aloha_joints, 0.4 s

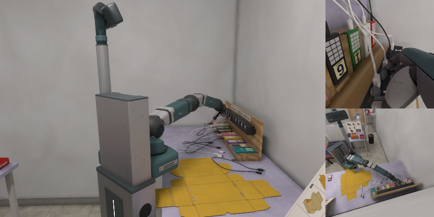R joints -8 74 32 14 -59, 930 98 148, 60 -44 -66, 62 78 5, 11, tips 19 29 107, 18 63 108, 6 46 63. Torso joints 590. Base. Camera -573 -740 580, 68 71 -20, 72 -69 -3
[-0.136, 1.283, 0.565, 0.245, -1.035, 0.11, 0.019, 0.029, 0.107, 0.018, 0.063, 0.108, 0.006, 0.046, 0.063, 0.590, 0.000, 0.000, 0.000]

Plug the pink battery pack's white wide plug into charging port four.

[-0.163, 1.150, 0.969, -0.233, -1.305, 0.12, 0.018, 0.028, 0.107, 0.018, 0.065, 0.108, 0.006, 0.044, 0.070, 0.590, 0.000, 0.000, 0.000]
